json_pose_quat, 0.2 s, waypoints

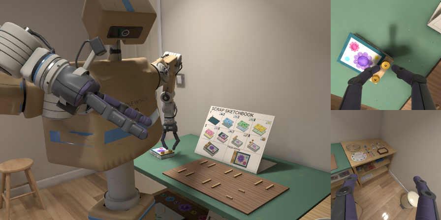R 317 -411 482, 80 28 -53, 40 -91 14, 126, tips 0 -74 146, 0 74 147. L -72 639 58, 0 0 -100, 100 1 0, 25, tips 0 21 146, 0 -21 147. Base. Camera 531 -808 597, -39 90 -20, 92 39 -3
{"right": {"position": [0.317, -0.411, 0.482], "rotation": [0.042, -0.848, -0.213, -0.484], "gripper": 0.126, "thumb": [0.000, -0.074, 0.146], "index": [0.000, 0.074, 0.147]}, "left": {"position": [-0.072, 0.639, 0.058], "rotation": [0.001, 0.704, 0.710, 0.001], "gripper": 0.025, "thumb": [0.000, 0.021, 0.146], "index": [0.000, -0.021, 0.147]}, "base": [0.000, 0.000, 0.000]}

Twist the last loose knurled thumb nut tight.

{"right": {"rotation": [0.042, -0.848, -0.213, -0.483]}, "left": {"position": [-0.072, 0.639, 0.057], "rotation": [-0.001, 0.529, 0.849, -0.001], "thumb": [0.000, 0.020, 0.146], "index": [0.000, -0.020, 0.147]}}
